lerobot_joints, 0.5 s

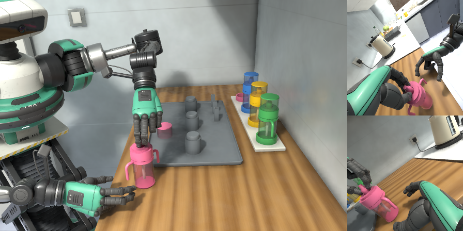R joints 66 49 -77 106 -136 10 -81, 543 25 47, -2 94 -34, 100 3 1, 74, tips 15 2 124, 23 91 125, 6 91 125, -10 40 66, -21 39 60. L joints 119 56 -101 108 95 -50 13, 542 116 142, 2 -9 -100, -76 65 -7, 8, tips 17 -34 124, 23 -61 127, 7 -55 124, -10 -43 56, -22 -42 51. Torso joints 198. Base. Camera 1083 -321 516, -63 66 -41, 74 67 -5
{"right_j1.pos": 66.0, "right_j2.pos": 48.7, "right_j3.pos": -76.8, "right_j4.pos": 106.3, "right_j5.pos": -135.8, "right_j6.pos": 9.9, "right_j7.pos": -80.9, "right_grip.pos": 77, "right_thumb_x.pos": 15.0, "right_thumb_y.pos": 2.1, "right_thumb_z.pos": 124.2, "right_index_x.pos": 23.5, "right_index_y.pos": 91.4, "right_index_z.pos": 125.2, "right_middle_x.pos": 6.4, "right_middle_y.pos": 91.3, "right_middle_z.pos": 125.4, "right_ring_x.pos": -9.9, "right_ring_y.pos": 40.0, "right_ring_z.pos": 66.1, "right_little_x.pos": -21.3, "right_little_y.pos": 38.9, "right_little_z.pos": 59.6, "left_j1.pos": 118.6, "left_j2.pos": 56.1, "left_j3.pos": -100.8, "left_j4.pos": 107.6, "left_j5.pos": 95.5, "left_j6.pos": -50.4, "left_j7.pos": 13.3, "left_grip.pos": 9, "left_thumb_x.pos": 16.9, "left_thumb_y.pos": -34.5, "left_thumb_z.pos": 123.7, "left_index_x.pos": 23.3, "left_index_y.pos": -61.0, "left_index_z.pos": 126.5, "left_middle_x.pos": 6.8, "left_middle_y.pos": -54.8, "left_middle_z.pos": 124.2, "left_ring_x.pos": -9.8, "left_ring_y.pos": -43.0, "left_ring_z.pos": 55.7, "left_little_x.pos": -21.7, "left_little_y.pos": -42.2, "left_little_z.pos": 50.7, "t1.pos": 198.4, "forward.pos": 0.0, "left.pos": 0.0, "turn_left.pos": 0.0}

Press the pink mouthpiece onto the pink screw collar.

{"right_j1.pos": 66.2, "right_j2.pos": 48.8, "right_j3.pos": -76.8, "right_j4.pos": 106.3, "right_j5.pos": -135.7, "right_j6.pos": 10.0, "right_j7.pos": -80.9, "right_grip.pos": 77, "right_thumb_x.pos": 15.0, "right_thumb_y.pos": 2.4, "right_thumb_z.pos": 124.2, "right_index_x.pos": 23.3, "right_index_y.pos": 90.9, "right_index_z.pos": 125.1, "right_middle_x.pos": 6.4, "right_middle_y.pos": 91.0, "right_middle_z.pos": 124.6, "right_ring_x.pos": -10.0, "right_ring_y.pos": 40.0, "right_ring_z.pos": 65.9, "right_little_x.pos": -21.0, "right_little_y.pos": 38.8, "right_little_z.pos": 60.2, "left_j1.pos": 118.6, "left_j2.pos": 55.8, "left_j3.pos": -100.4, "left_j4.pos": 107.3, "left_j5.pos": 96.1, "left_j6.pos": -51.5, "left_j7.pos": 13.1, "left_grip.pos": 12, "left_thumb_x.pos": 16.9, "left_thumb_y.pos": -33.3, "left_thumb_z.pos": 123.7, "left_index_x.pos": 23.0, "left_index_y.pos": -63.1, "left_index_z.pos": 126.8, "left_middle_x.pos": 6.6, "left_middle_y.pos": -56.7, "left_middle_z.pos": 124.5, "left_ring_x.pos": -10.0, "left_ring_y.pos": -43.3, "left_ring_z.pos": 55.6, "left_little_x.pos": -21.1, "left_little_y.pos": -41.7, "left_little_z.pos": 51.0, "t1.pos": 198.2, "forward.pos": 0.0, "left.pos": -0.1, "turn_left.pos": 0.0}
